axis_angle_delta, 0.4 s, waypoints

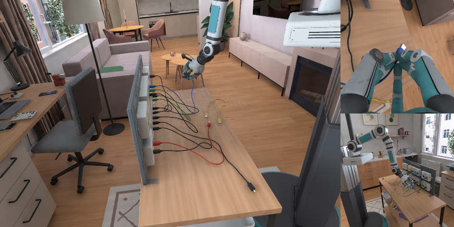R 672 -95 984, 68 -21 -70, -46 -87 -19, 9, tips 0 -12 146, 12 -4 145, 7 10 145, -7 12 146, -12 -5 146. Base. Camera 146 1029 1410, 45 -75 -48, -88 -47 -9

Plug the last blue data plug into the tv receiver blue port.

position: -1.1 3.7 2.7; rotation: -0.15 -0.16 0.98 17.3; gripper: 0.0; thumb: 0.0 0.2 -0.1; index: -0.1 0.0 -0.1; middle: -0.1 -0.1 -0.1; ring: 0.1 -0.3 -0.1; little: 0.2 0.2 -0.1
base: 0.0 0.0 0.0
